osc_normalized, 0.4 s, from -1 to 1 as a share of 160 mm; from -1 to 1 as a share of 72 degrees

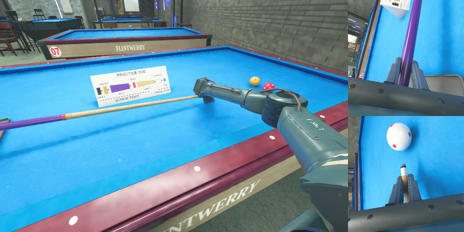R 685 -507 40, 51 -66 -55, -70 5 -71, 11. L 680 396 105, 69 -59 -42, -48 6 -87, 23. Base. Head -24 36. Camera 110 -35 416, 74 -33 -59, -41 -91 0

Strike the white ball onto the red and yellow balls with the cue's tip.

[-0.001, -0.543, -0.037, 0.000, 0.000, 0.000, 1.00, -0.001, -0.540, -0.038, 0.000, 0.000, 0.000, 0.99, 0.000, 0.000, 0.000, 0.000, 0.000]
